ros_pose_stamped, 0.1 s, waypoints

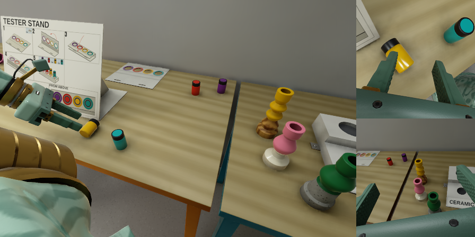R 427 -95 381, 65 69 -31, 74 -67 5, 110. L 218 516 76, 58 -21 -79, -24 -97 8, 50. Base. Head 49 41. Camera 200 63 392, 50 56 -66, 75 -66 0
right_pose: {position: {x: 0.4268, y: -0.0952, z: 0.3810}, orientation: {x: -0.735, y: -0.341, z: -0.543, w: 0.221}}
right_gripper: {position: 0.1100}
left_pose: {position: {x: 0.2181, y: 0.5158, z: 0.0760}, orientation: {x: 0.941, y: -0.101, z: 0.314, w: 0.079}}
left_gripper: {position: 0.0500}
base: {forward: 0.0000, left: 0.0000, turn_left: 0.000}
head: {pan: 0.850, tilt: 0.721}

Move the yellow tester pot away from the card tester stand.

right_pose: {position: {x: 0.4270, y: -0.0951, z: 0.3812}, orientation: {x: -0.735, y: -0.341, z: -0.543, w: 0.221}}
left_pose: {position: {x: 0.2254, y: 0.5202, z: 0.0739}, orientation: {x: 0.964, y: 0.003, z: 0.263, w: 0.048}}
left_gripper: {position: 0.0577}
base: {forward: 0.0002, left: 0.0001, turn_left: 0.000}
head: {pan: 0.842, tilt: 0.721}
